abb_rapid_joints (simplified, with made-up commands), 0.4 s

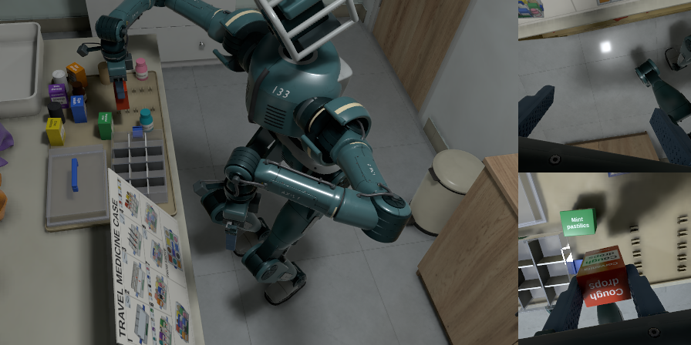R joints 102 72 -90 114 -82 100 -118, 393 -337 966, 0 -1 -100, -34 -94 1, 47. L joints 124 62 -106 116 111 -97 7, 381 268 1022, 0 0 -100, -72 -69 0, 110. Torso joints 325. Base. Camera 783 780 2008, -42 -48 -77, -82 57 9
T_ROB_R: MoveAbsJ [102.0,72.3,-89.8,113.8,-82.2,99.6,-118.2], v10, fine, tool0;
T_ROB_R: g_MoveTo 46.9;
T_ROB_L: MoveAbsJ [124.5,62.0,-105.7,115.9,110.7,-96.8,6.7], v10, fine, tool0;
T_ROB_L: g_MoveTo 110.0;
Set_torso [325.0];
Set_base [0.0,0.0,0.0];

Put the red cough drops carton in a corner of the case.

T_ROB_R: MoveAbsJ [104.1,63.3,-93.0,122.6,-79.6,94.8,-97.4], v300, fine, tool0;
T_ROB_R: g_MoveTo 44.1;
T_ROB_L: MoveAbsJ [124.6,62.0,-105.6,115.8,110.8,-96.9,6.7], v10, fine, tool0;
Set_torso [324.0];
